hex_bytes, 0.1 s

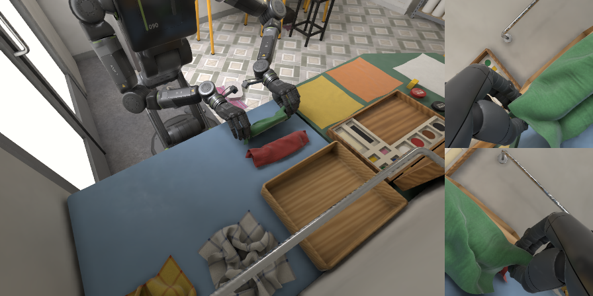R 70 610 484, 39 67 -64, 45 -74 -50, 1, tips 16 41 123, 20 56 125, 4 58 125, -13 53 122, -28 55 109. L 245 609 591, 39 66 -64, -24 74 62, 1, tips 16 -40 123, 21 -56 125, 4 -57 124, -13 -52 122, -28 -54 109. Base. Camera 663, -2 82 57, 100 2 0

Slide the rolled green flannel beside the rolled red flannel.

8097C37F0800800800FE68008008008008008008008008008008008008008008008028377F480C8017FEFFF800800800800800800800800800800800800800800800800800800
